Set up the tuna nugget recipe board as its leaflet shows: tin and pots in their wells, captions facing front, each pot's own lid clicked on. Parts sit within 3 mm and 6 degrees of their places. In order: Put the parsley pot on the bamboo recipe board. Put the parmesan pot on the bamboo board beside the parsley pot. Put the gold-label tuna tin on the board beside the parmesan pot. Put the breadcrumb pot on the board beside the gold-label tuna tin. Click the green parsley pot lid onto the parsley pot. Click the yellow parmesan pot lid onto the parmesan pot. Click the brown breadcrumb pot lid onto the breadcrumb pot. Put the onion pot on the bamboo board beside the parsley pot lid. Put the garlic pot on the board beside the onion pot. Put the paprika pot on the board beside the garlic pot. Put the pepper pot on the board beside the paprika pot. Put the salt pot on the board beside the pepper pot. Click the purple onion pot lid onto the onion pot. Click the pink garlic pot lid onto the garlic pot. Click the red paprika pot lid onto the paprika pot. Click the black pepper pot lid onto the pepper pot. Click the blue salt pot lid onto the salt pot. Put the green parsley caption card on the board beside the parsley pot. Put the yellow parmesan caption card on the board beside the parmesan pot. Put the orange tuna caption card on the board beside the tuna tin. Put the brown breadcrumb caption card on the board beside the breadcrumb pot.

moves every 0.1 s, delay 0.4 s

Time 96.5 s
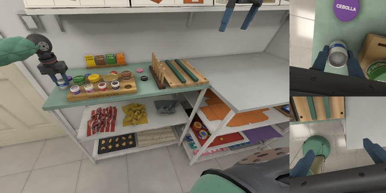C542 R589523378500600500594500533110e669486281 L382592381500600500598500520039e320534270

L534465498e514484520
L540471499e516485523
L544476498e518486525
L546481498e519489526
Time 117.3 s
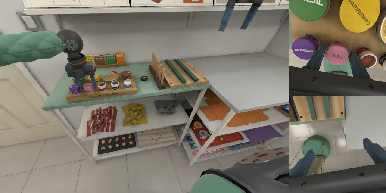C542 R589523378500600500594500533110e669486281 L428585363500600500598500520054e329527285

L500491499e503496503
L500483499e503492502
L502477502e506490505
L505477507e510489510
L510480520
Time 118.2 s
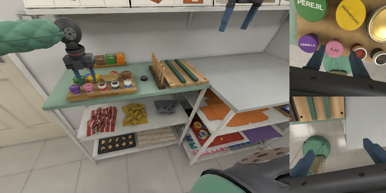C542 R589523378500600500594500533110e669486282 L430574368500600500598500520054e333520288

L516514547
L514517547
L511519545
L508520544e531515529
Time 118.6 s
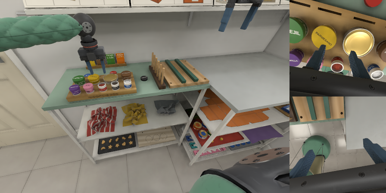C542 R589523378500600499594500533110e669486281 L439577388500600499598500520060e346521303

L505520539e528513524
L503515527
L501509516
L499503507
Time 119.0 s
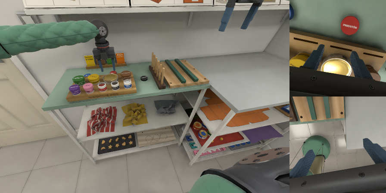C542 R589523378500600500594500533110e669486281 L445585409500600499598500520060e359526316

hold
L499499499501500500500
hold
L499500499
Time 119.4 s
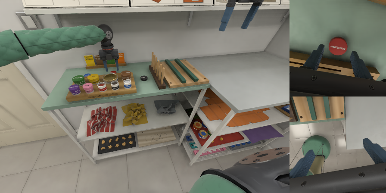C542 R589523377500600500594500533110e669486280 L446590418500600499598500520060e364529320

L499505499
L500510499501500500500
L500512499
L499510499
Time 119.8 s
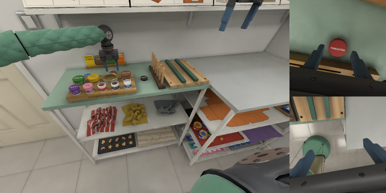C542 R589523378500600500594500533110e669486281 L446590418500600500598500520060e364529320

L499507499
L499503499
hold
L500498498500500500476
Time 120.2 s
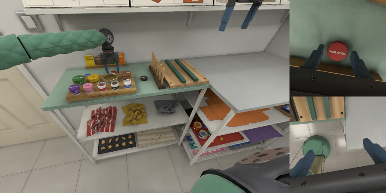C542 R589523378500600500594500533110e669486281 L446595418500600501598500520060e364532321

hold
hold
L499499499
hold
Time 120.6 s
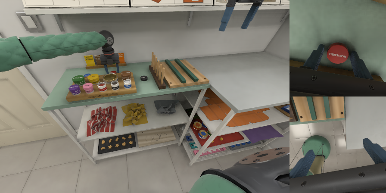C542 R589523378500600500594500533110e669486281 L446597418500600501598500520060e364533321

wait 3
L499492499
L499483497
L499474490e500489498
L499471480e494486493
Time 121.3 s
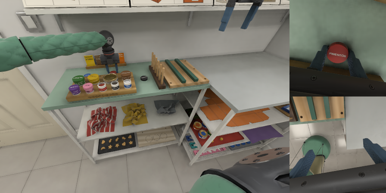C542 R589523378500600500594500533110e669486281 L446597418500600501598500520045e364533321

L498471467e487488488
L498475456e480490482
L497482450e478492480
L498487447e478493479
